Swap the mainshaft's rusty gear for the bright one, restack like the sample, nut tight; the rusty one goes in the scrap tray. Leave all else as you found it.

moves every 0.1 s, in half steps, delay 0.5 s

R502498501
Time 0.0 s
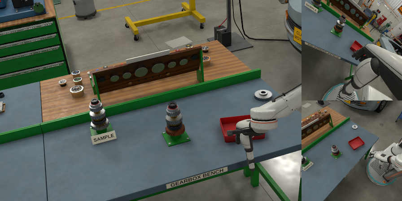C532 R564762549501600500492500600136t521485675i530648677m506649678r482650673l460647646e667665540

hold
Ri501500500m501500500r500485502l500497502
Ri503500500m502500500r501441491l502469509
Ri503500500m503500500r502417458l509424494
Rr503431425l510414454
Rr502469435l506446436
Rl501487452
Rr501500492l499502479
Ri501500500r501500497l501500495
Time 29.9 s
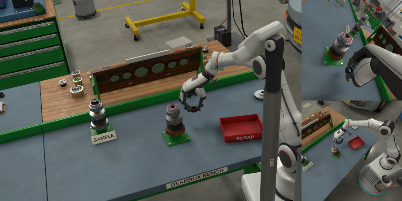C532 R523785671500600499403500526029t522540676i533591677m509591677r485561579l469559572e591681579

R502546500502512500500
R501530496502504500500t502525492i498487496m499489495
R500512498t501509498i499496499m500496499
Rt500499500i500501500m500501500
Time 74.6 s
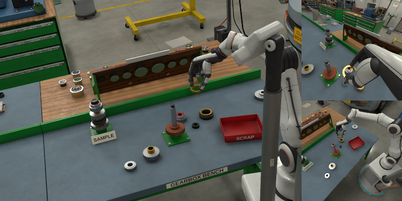C532 R531750673467590473436499577025t521534677i522597678m509564589r486561579l469560572e601674569

R599512552502510500500
R597514551502510500500
R599514552502512500500
R597518551500512500500
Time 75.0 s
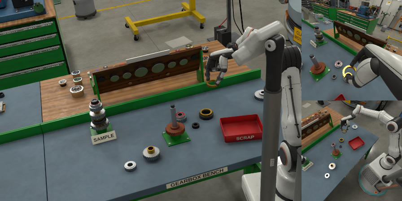C532 R552751685465590476442499582025t521534677i522597678m509564589r486561579l469560572e606676575

R595520551500510498500
R597526551500510498500
R594528549502510500500
R592534548502510500500
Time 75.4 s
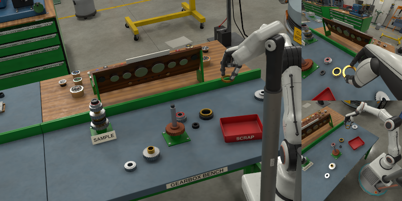C532 R573754697463590478448499586025t521534677i522597678m509564589r486561579l469560572e613681583

R586538547502510500500
R578544543502508500500
R571548538502508500500
R564552534502508500500
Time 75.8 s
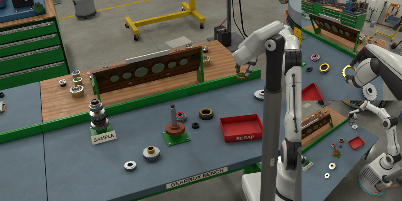C532 R594759709462590480455500589025t521534677i522597678m509564589r486561579l469560572e621690592

R552556528502508500500
R543562523
R531564519502506500500
R522568513
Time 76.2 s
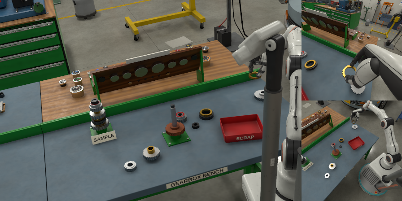C532 R613767719460590483461500592025t521534677i522597678m509564589r486561579l469560572e629703602

R512564505500504500500
R504552501
R500534500502502500500
R498514499
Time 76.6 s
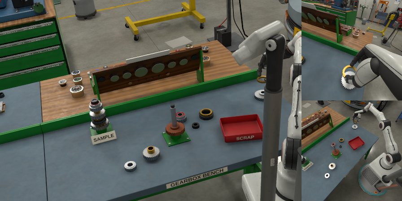C532 R626780726460590485465500594025t521534677i522597678m509564589r486561579l469560572e635716608

hold
R500496498
R500498498
hold
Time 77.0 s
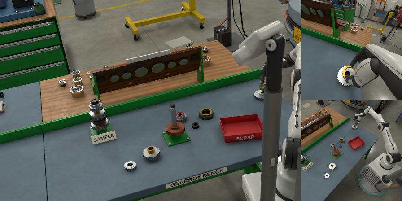C532 R629794728459590486468500595025t521534677i522597678m509564589r486561579l469560572e637723610

hold
hold
R497498497
hold
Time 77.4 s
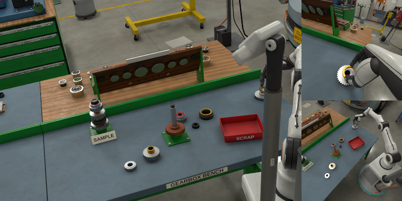C532 R629796728459590487468499595025t521534677i522597678m509564589r486561579l469560572e637723610

hold
hold
R491504498499500504500
R485512499498500509500
R487516499498500507500
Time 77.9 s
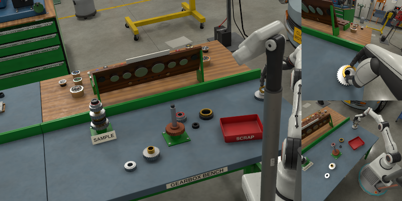C532 R629797728459590487468499595025t521534677i522597678m509564589r486561579l469560572e637723610

R493514498
R497510497
R500512498
R500512498
R500510498
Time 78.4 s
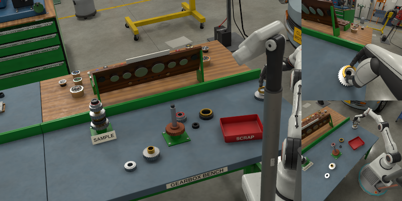C532 R627798728456589486468499595025t521534677i522597678m509564589r486561579l469560572e637724611

R500506498
hold
hold
R500498498
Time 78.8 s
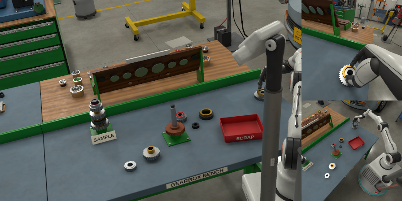C532 R626801728455588486468499595025t521534677i522597678m509564589r486561579l469560572e637726611

hold
hold
hold
hold
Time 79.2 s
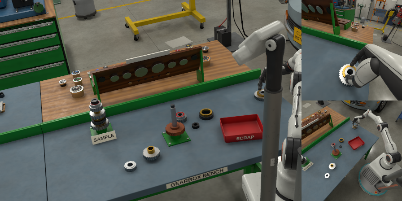C532 R626803729455588486468500595025t522534677i522597678m509564589r486561579l469560572e637727612

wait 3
Ri503478494
Rt501514497i502487497m500499504r500499502l501498503
Rt500499499i500502499m500499508r500497509l502496505
Rt500490500i500511500m500498513r500495510l501498508
Rt499488500i499513500m499500509r500498510l500499506
Rt499488500m499500508r500499506l500499503
Rt500496500i500503500m500500504l500500502
Rr500500502l501500502
R500494498t500501500l501500502
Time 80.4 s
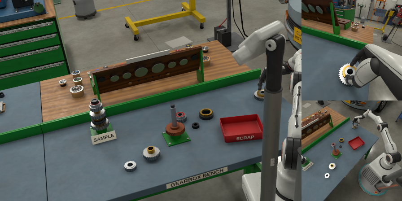C532 R626803729456588486468500595025t522534676i522598678m509563595r486558585l470556576e637727612

R499480496l501500502
R497462495t500497500i500503500l500500502
R492440494500498500500t500491500i500509500
R485426491500496500500t500486500i500514500
R476420485500494498500t500484500i500516500
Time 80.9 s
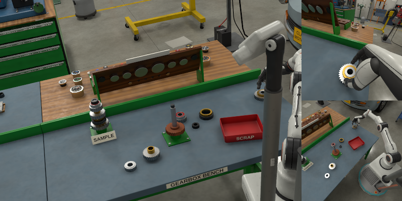C532 R626803729455588486468499595042t521523676i521610678m509562605r486557593l469556582e637727612

R466424479500494498500t500484500i500516500
R456430474500494498500i500510500
R451436469500494498500
R442440465502492500500
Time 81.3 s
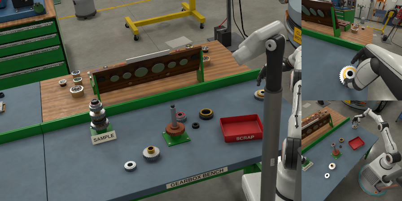C532 R626796728455588486468499595047t521520676i521613678m509562605r486557594l469556584e637723611

R432442459502492500500
R423448453500492498500
R413450449500490498500
R409456448501488498500
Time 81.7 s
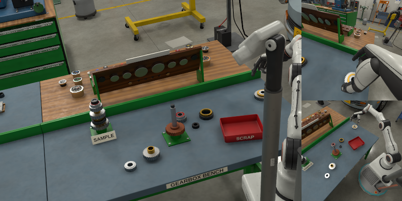C532 R619780724457589484465499593076t521501676i521633678m509562605r486557594l469556584e633712607

R409462446501490498500
R406466445500490498500
R408470444500490498500
R406474445501488498500
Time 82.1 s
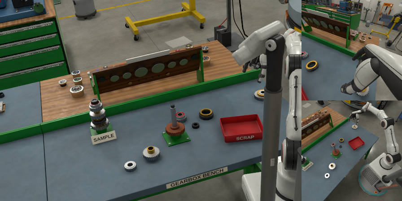C532 R605768716459590483460499592078t521499676i521634678m509562605r486557594l469556584e626698598

R406478445501488498500
R404480443500488498500
R406484445500490498500
R406486445501490498500
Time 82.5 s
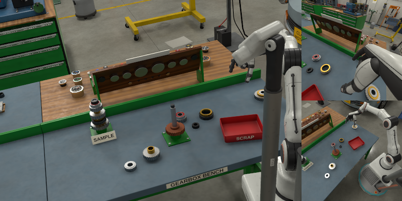C532 R585760705462591482453498588078t521499676i521634678m509562605r486557594l469556584e617686588

R406486443502490500500
R404488443502490500500
R406490445501490498500
R406492445501490498500
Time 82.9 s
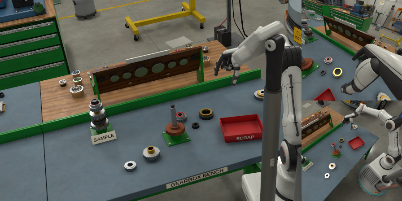C532 R564755693466592479446499584078t521499676i521634678m509562605r486557594l469556584e610679579

R406494443502490500500
R404494443500492500500
R406496443500492500500
R406496443502492500500
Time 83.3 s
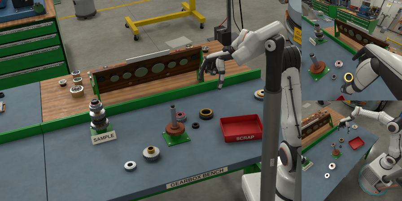C532 R543753681469593478440499580078t521499676i521634678m509562605r486557594l469556584e604674571

R408500442502492500500
R413510447502494500500
R428524458500496500500
R456542472500496502500
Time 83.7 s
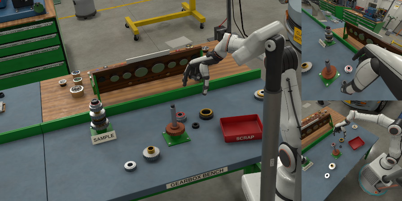C532 R522752669473593477435500576078t521499676i521634678m509562605r486557594l469556584e598673566

R482560486
R499584496
R502602500
R502610500
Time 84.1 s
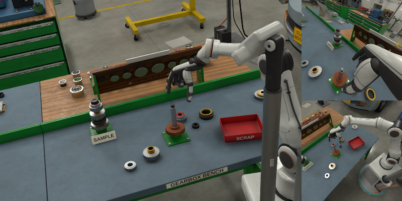C532 R502753657476594476430500572078t521499676i521634678m509562605r486557594l469556584e593672563

R504606499
R504596499
R504578499
R504554499
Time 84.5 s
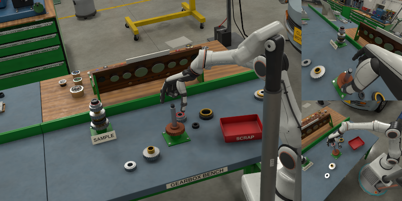C532 R496766654476594476429500570078t521499676i521634678m509562605r486557594l469556584e589674566

R504534499
R504516499
hold
hold
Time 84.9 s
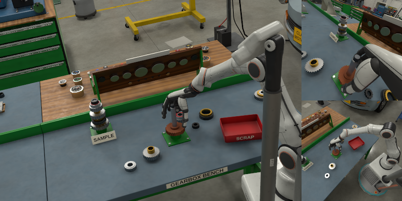C532 R496789654476594475429500570078t521499676i521634678m509562605r486557594l469556584e585679573

hold
hold
hold
R504496499
